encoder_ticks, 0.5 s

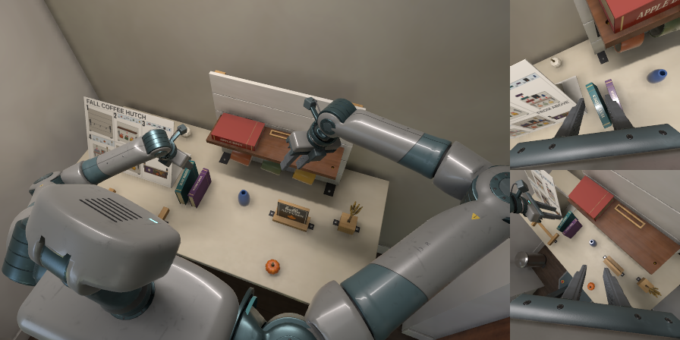R joints 106 42 -105 114 104 -61 34, 560 -107 411, 4 35 -93, 58 -77 -27, 40. L joints 31 46 -42 119 37 -93 36, 581 309 197, 38 6 -92, -19 -97 -15, 50. Torso joints 844. Base. Camera 13 -217 1200, 52 22 -83, 36 -93 -2
3249,2523,849,3347,3228,1359,2431,40,2405,2576,1566,3406,2466,986,2458,50,844,0,0,2048

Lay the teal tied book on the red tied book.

3250,2524,849,3348,3227,1360,2432,40,2463,2517,1598,3208,2656,876,2547,50,845,0,0,2048
